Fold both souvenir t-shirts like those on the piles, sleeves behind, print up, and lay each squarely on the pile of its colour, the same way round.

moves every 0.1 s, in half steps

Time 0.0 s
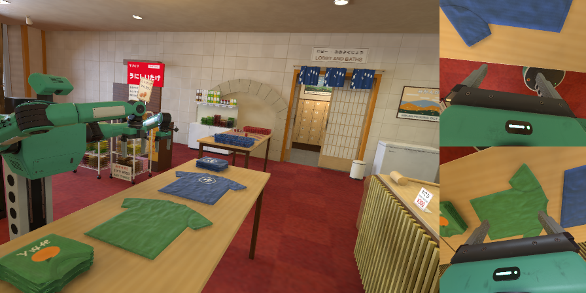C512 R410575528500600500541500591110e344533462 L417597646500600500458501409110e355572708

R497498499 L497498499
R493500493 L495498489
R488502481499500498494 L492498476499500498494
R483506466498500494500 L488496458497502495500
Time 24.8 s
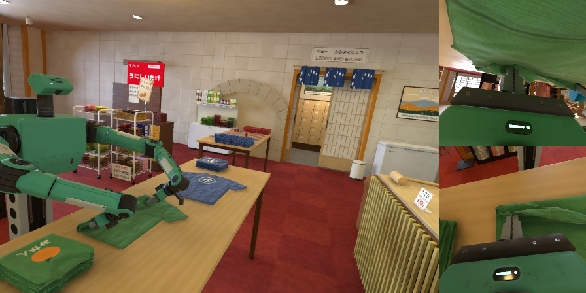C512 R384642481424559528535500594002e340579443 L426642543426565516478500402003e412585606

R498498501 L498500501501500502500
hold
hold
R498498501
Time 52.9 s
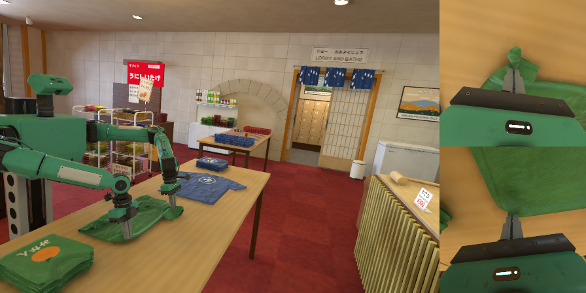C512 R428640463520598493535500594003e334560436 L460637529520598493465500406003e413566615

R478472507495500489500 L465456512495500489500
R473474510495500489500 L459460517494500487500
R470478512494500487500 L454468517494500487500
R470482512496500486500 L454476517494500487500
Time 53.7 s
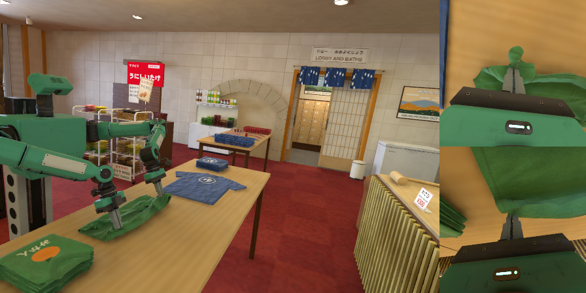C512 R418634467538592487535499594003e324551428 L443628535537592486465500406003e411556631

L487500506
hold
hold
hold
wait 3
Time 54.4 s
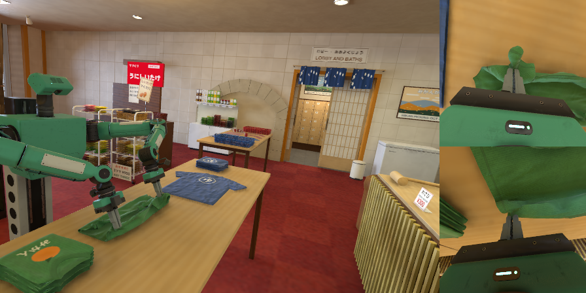C512 R417634467538591486535499594003e323551427 L442628535537592485465500406003e411556632

R492500503498500497500 L490498504500498496500
R488500503496500493500 L484500508497498492500
R482502505494500487500 L474504512495500489500
R478504507495500484500 L468508513493500485500
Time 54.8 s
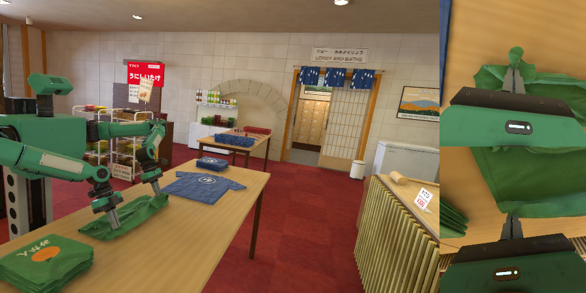C512 R415634468543589484535500594003e322550426 L440628536542589484465500406003e411556635

R478508507494500483500 L466512514494500483500
R479510504494500483500 L469514515495500484500
R482512505494500483500 L471516514495500484500
R482514505494500483500 L472520513495500484500
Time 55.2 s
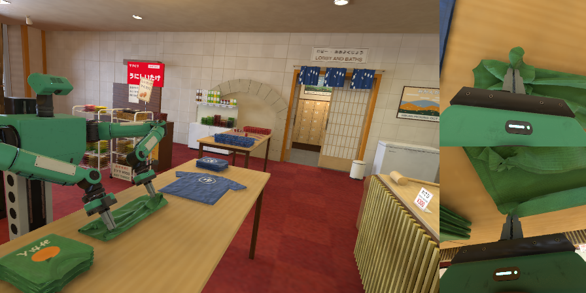C512 R411637469554582480535500594003e319553424 L433632539552583480465500406003e410559638

R482516505492500484500 L474526512495500484500
R484518505492500484500 L476528510495500484500e503522501
R488516503493500485500 L479524508494500487500e502516496
R491510501497500488500 L484518505496500490500e502516496
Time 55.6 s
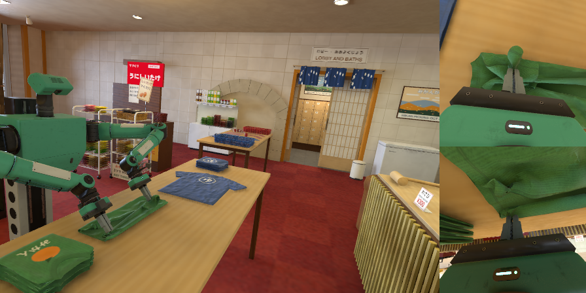C512 R408640470563574476535500594003e318558422 L428637541561576477465500406003e411563639

R496504500
hold
R498498501 L498498501
hold
hold
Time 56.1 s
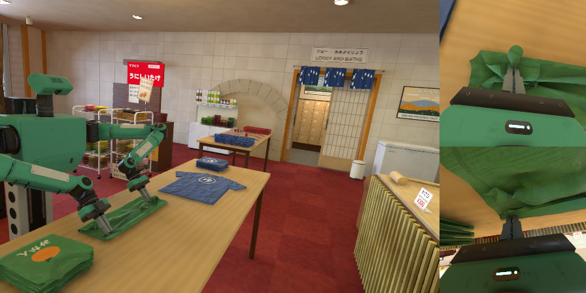C512 R408641470565572476535499594003e317559421 L427639542563574477465500406003e411565639

hold
R500498500 L500496500
R504494500499500503500 L503492498
R510488496500500504500 L511486495500500504500
R517484494503500505500 L521480492502500506500
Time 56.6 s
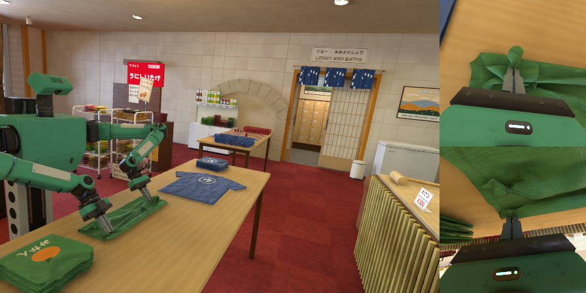C512 R409640469564573476535500594003e317558422 L429637541561576477465500406003e411564639

R522484491504500507500 L527478490503500508500
R524488490502500506500 L527484490504500507500
R522494491500500504500e516488514 L525492491
R520498494 L524500490501500502500
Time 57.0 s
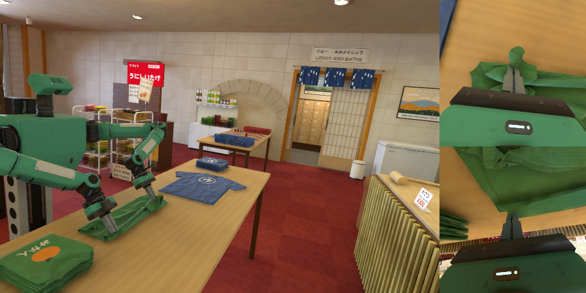C512 R415638467561576478535500594003e319555424 L435635539558579479465500406003e411561638

R517502494 L521506492
R511504495499500498500 L511510495499500498500e503504489
R502506499500500496500 L502512499497500495500
R492506503497500492500 L492512503497500492500
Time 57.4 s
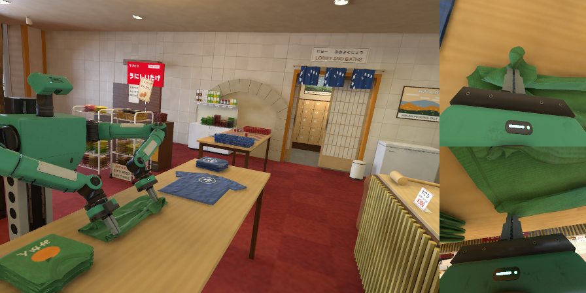C512 R417640466562575477535499594003e321556424 L438637538559577477465500406003e411562636

R486508504497500492500 L485514507497500492500
R484508505497500495500 L483510506497500492500
R487506506497500495500 L484508505
L490504504499500498500
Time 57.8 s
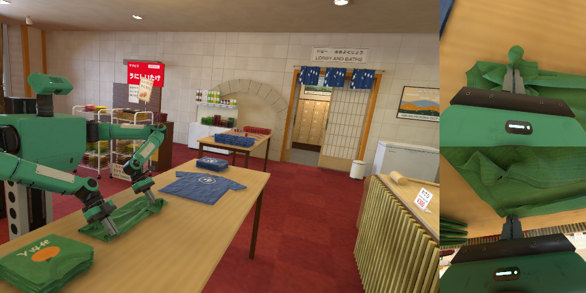C512 R414641468565572476535500594003e320558423 L435640539562575476465500407003e411565637

hold
hold
hold
R492494503 L492490503
R486490504 L487484506
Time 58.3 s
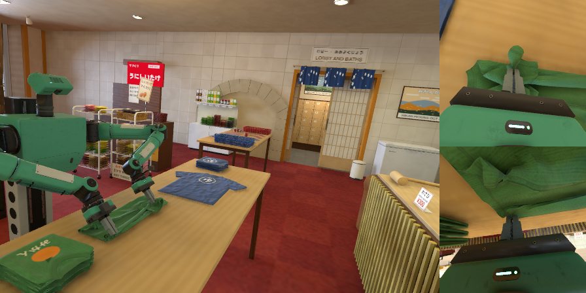C512 R413641468565572476535500594003e319559423 L434639539562574476464500407003e411565637

R481488507 L481482507
R479490508 L478486509
R478496507 L476496510e499496498
R479502508499500498500 L473502510499498498500
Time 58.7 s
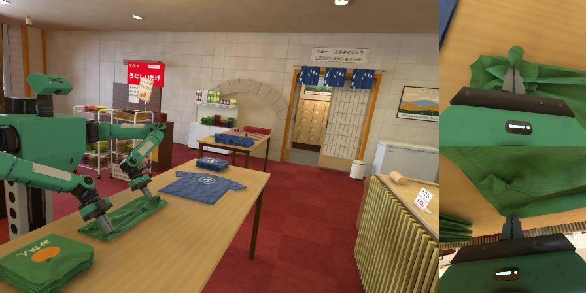C512 R409640469566572476535500594003e318558422 L429637541563574476465500406003e411564639

R483506506 L476506508
R486506504501500497516 L481508507501500497515
R492504503 L489506505
hold
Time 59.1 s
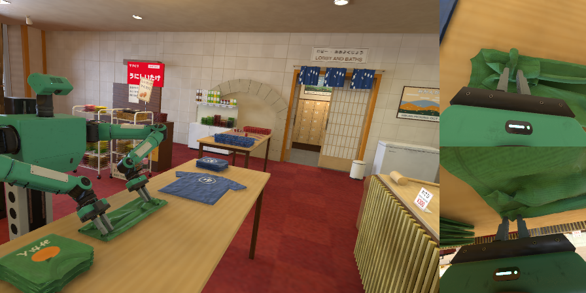C512 R407641470567571476535499594019e317560421 L426639542564573476465500406018e411565639

hold
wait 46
R498498501500500500515 L498498501499500498516
hold
hold
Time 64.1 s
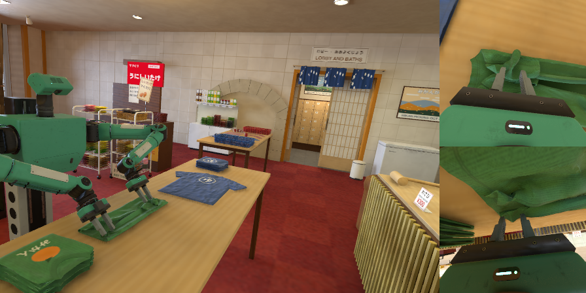C512 R407641470567571476535499594034e317560421 L426639542564573476465500406034e411565639

hold
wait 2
R494492502499500503500 L492492503500500504500
R488484503503500508503 L486484504503500508503
R483472506505500511500 L482472505504500510500
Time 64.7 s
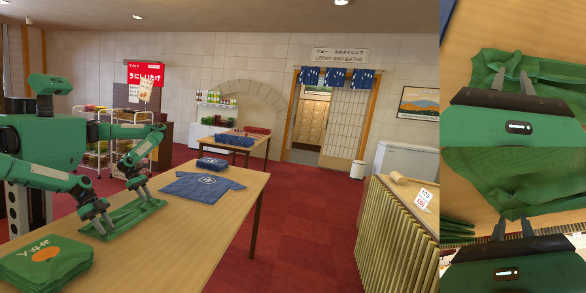C512 R406640470565573476535500594035e316558421 L425637542562575477465500406035e411564639

R478466507505502516503 L478464502506500513503
R475464506508504521500 L482462497509504518500e497464499
R473464505511508521500 L489466493511508521500e497462495
R472466504513512525500 L493466488512512523500e496464490
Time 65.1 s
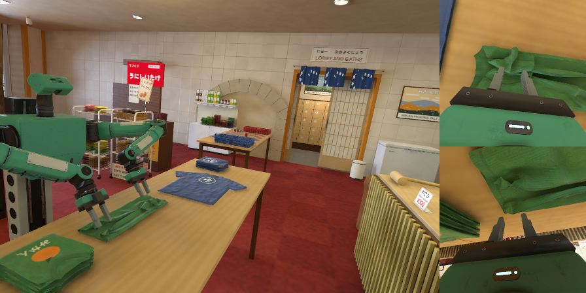C512 R401633471553582479538499593038e314550421 L422630542551583480462501407038e410557640

R469468503515516528500e499466510 L492466484513514525500
R469466503515518528500e498468508 L492468479514516526500
R467466504515518528500 L491470478515518528500
R464470504514516529500 L488470474515518528500
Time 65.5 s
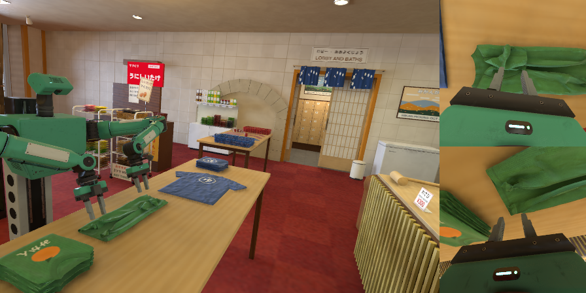C512 R395626472533593484549498587038e312543422 L420623538532593484451502413038e410551636

R463472502515516528503 L489472471514516526500
R469476500511514521500 L491478475511514521500
R478484502507510515500 L494484483507510515500
R488492503
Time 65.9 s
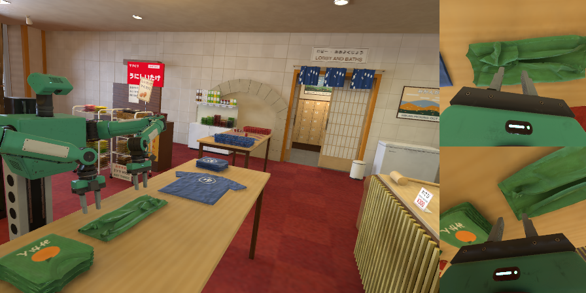C512 R389621472516598489558500582041e311541422 L419619532515598490442500418038e410550629

R495496503502502503500
L497498502500500500500
hold
hold
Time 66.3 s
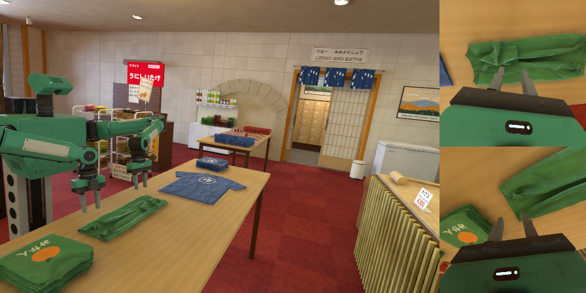C512 R388621473514599490558500581041e311541422 L419618532514598490442500419038e410550629

hold
R496498500502506499500 L500498500500506500500
R491496501503514501497 L502498496502514499500
R485494502506522501500 L504496491503522501500
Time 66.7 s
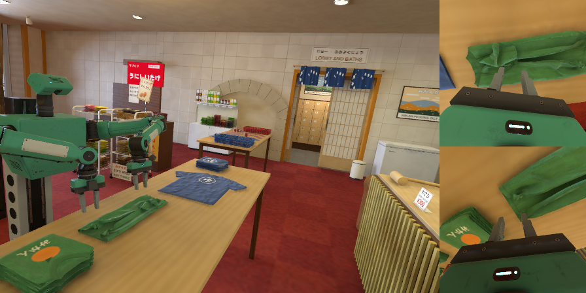C512 R387621473513599491564499577038e310541422 L419618531513599490436501423038e410550629

R482494502508530502500 L503494486503530501500
R482494502508534502500e493498497 L505494485503534501500e502502485
R482494505509534504500e494496499 L504494483503536501500e501500483
R482494505509536504500e493498497 L504494483503536501500
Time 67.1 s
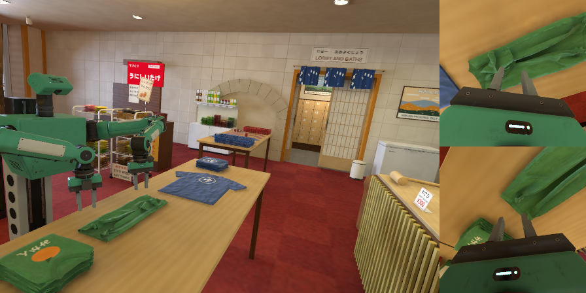C512 R384620473509599495581495559038e308541421 L420617528510599489419501442038e411550626

R483496503508536502497 L503494482503536501497
R483496503508536502500 L502494480503536501500
R483496503511534503500 L500496481503536501500
R486496504511534503500 L500498481503536501500
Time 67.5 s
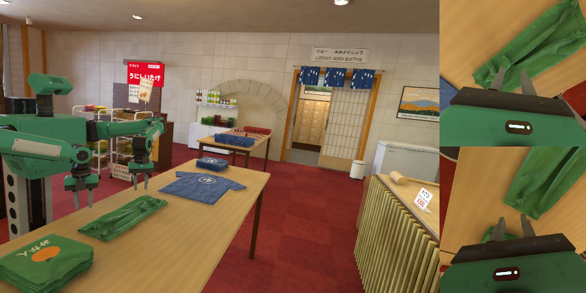C512 R380619473507600500594493535035e306541419 L421617524506599489406502466035e411551622

R486496504508536502500 L501498478503534501500
R486496504508536502500 L501496478503534501500
R488496503508534502497e491498496 L499496479504536500497
R490496504509534504500e491496496 L496498479504536500500
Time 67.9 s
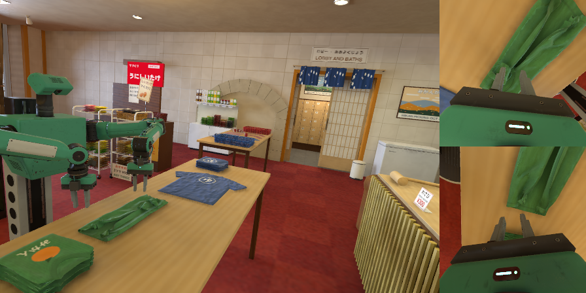C512 R378619474506600505599494508032e303541418 L422617519503600491400502492032e412553616

R490496504511536503500 L498498478503534501500
R492498503510536501500 L498498475503534501500e499504468
R494498502508534502500 L497498476503536501500e498502466
R495498503509534504500 L495498477503536501500e498504466
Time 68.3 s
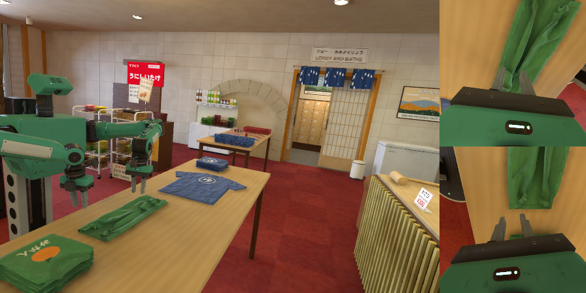C512 R377619474506599511598496481032e300541416 L421616513500600493402501519032e411554610

R495496503509536504497 L495498477503536501497
R497496502508536502500 L494498475503536501500
R498498501507534500500 L495498477503534501500
R499498503508534497500 L494498475502534499500
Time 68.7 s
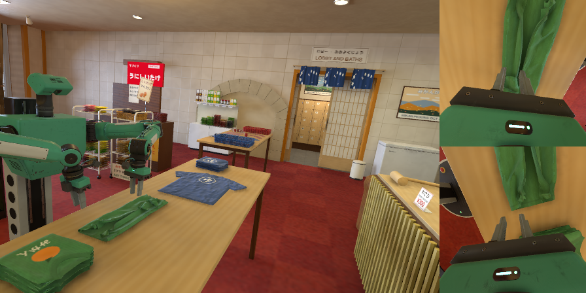C512 R376619474508598515590499456029e298542415 L421616508498600495410500544029e411555603

R499498503506534494500 L495500473502536499500
R499498503503536493500 L491500470501536497500
R499500503503536493500e493492500 L490502466499534498500e492504460
R500502504503534493500 L489504464499534498500
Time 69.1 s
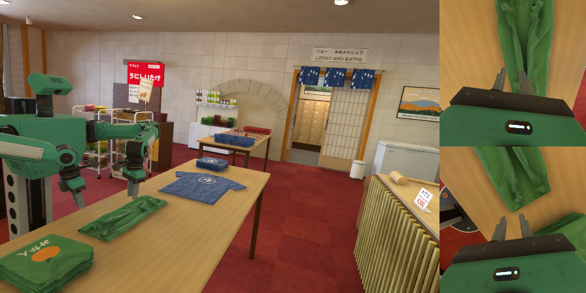C512 R377619475517597515575497434029e295541414 L419617500497600497425500566029e410556595

R500502504503534493500 L488504463501536497500
R502502506503536493500 L488504463502536499500
R503502505505536492500 L487506461500536500500
R502504506505536492500 L487508461499536498500
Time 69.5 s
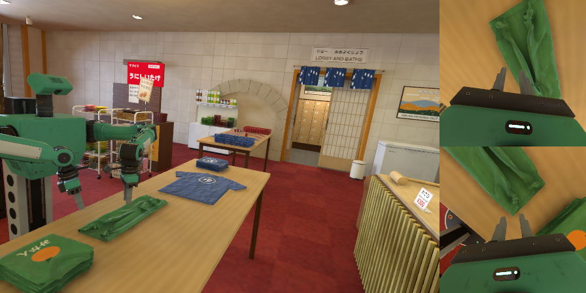C512 R377620475526596513554496416029e293540414 L417619491497600498446500584029e407558585

R500506504503536493500e506494506 L486510459501536497500
R502506506503534493500 L484508460501534497500
R502506506503534493500 L485510462499534498500
R503508508503536493500 L486510464499534498500e480508453
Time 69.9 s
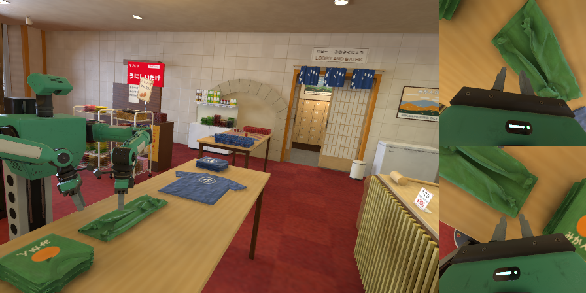C512 R378621476533594507531496405029e293539414 L414621482498600499470500595029e404561576

R502508506503536493500 L486512464499536498500
R502510506504536495500e515498505 L486512466501536497500
R502510506504536495500e518502505 L486516471501536497500
R502510506503536493500e518504505 L487516472499536498500
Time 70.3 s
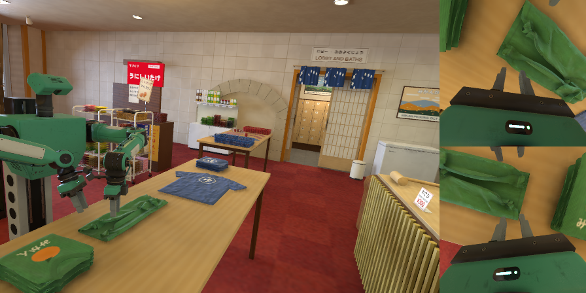C512 R379624477538592500504499400029e296539415 L412625474500600500497500600029e399563567

R500512504503534493500e521508508 L488516477499534498500
R502518506501532494500e527508509 L487520480500532500500
R503526505501532497500e535512511 L488528481500530500500
R502536503500530500500e538518512 L489536483500530500500
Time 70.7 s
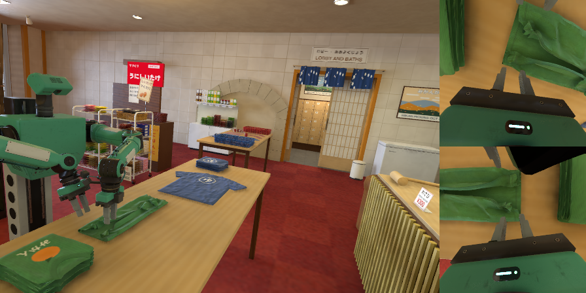C512 R379629477540591492479501402029e301540417 L409630469500600500521500598029e396567561

R504542502500528500500 L491538486499528498500
R504534502500522500500 L492534491499520498500
R502522503500514500500 L495522496500514500500
R499510503500508500500 L497510499500508500500
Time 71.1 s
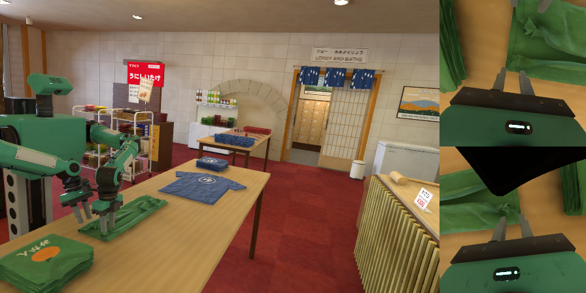C512 R380636477538591487466501406029e308545419 L408637467500600501535500594029e394571558

R499502503
hold
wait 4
R498498504 L499496506
hold
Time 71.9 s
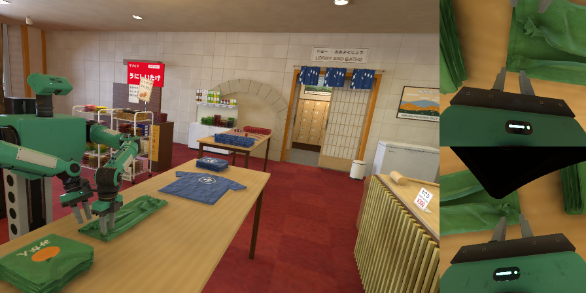C512 R380636477538591486465501406029e308545419 L408637467500600500535500594029e394571558

hold
R499498503
hold
R499504503 L499506503
R500516504 L503518505
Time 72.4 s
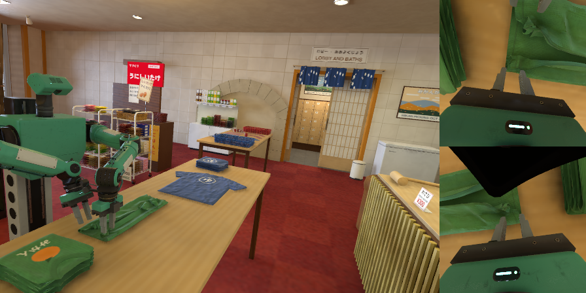C512 R380637478538591486465501406029e309545419 L408638467500600500535500594029e394572558

R500524504 L504526507
R502524503e515512505 L504526507
R501520502 L503520505
R498516504 L500516504
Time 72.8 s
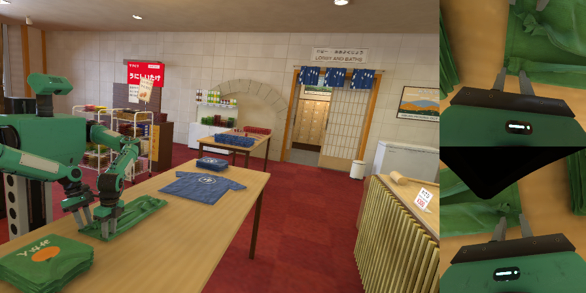C512 R380642478538591486465501406029e311548420 L410644468500600500535500594029e394575559

R498514504 L498514504
R499510503 L499512503
R499510503 L499510503
R499508503 L499508503
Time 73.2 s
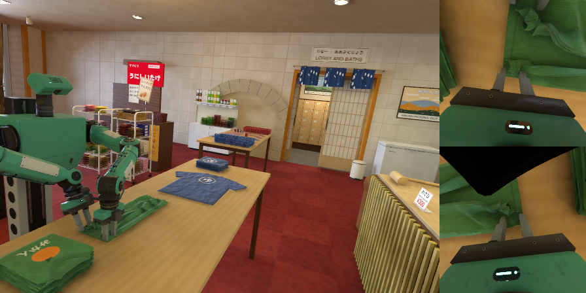C512 R380645478538591486465501406029e312550420 L409646468500600500535500594029e394577559

R498506501 L499506503
hold
R499502503498500501500
hold
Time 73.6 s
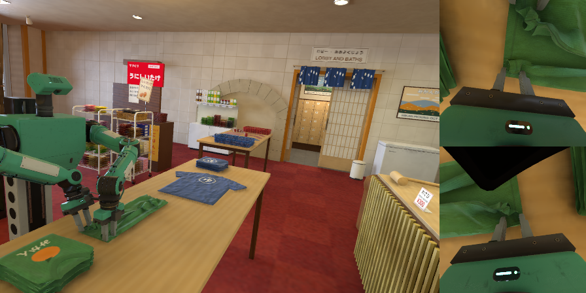C512 R380645478539591486465500406029e312551420 L410646468500600500535499594029e394577558

hold
R499504503500500500494 L499504506498500501493
R500504504500500500490 L500504507498500501490
R502504506
